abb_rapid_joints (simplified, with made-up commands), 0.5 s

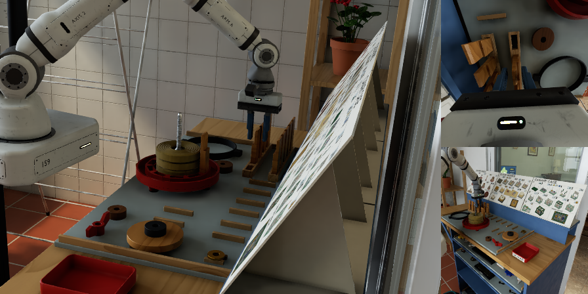R joints -33 43 86 0 51 -65, 575 338 108, 1 0 -100, -99 -15 -1, 30. Torso joints 549. Base. Camera 1111 -1098 604, -39 86 -33, 90 43 6
MoveAbsJ [-33.4,43.3,85.6,-0.3,50.7,-65.0], v10, fine, tool0;
g_MoveTo 30.0;
Set_torso [548.6];
Set_base [0.0,0.0,0.0];

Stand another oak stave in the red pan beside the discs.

g_MoveTo 0.0;
Set_base [0.1,0.0,0.0];
